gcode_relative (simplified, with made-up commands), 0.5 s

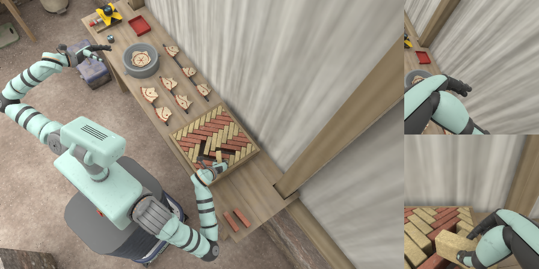R 436 -238 930, 44 44 -78, 70 -71 0, 11, tips 13 23 104, 13 55 105, 6 37 53. L 377 332 1322, 56 -82 -10, -74 -55 38, 81, tips 13 10 103, 18 -89 104, 3 -89 105. Base. Camera 20 -487 2343, 30 26 -92, 65 -76 0

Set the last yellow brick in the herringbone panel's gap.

T1 G91 G1 X5.8 Y106.7 Z-8.5 A0.2 B-0.1 C-13.0 S0.0
T2 G91 G1 X0.3 Y1.8 Z-0.4
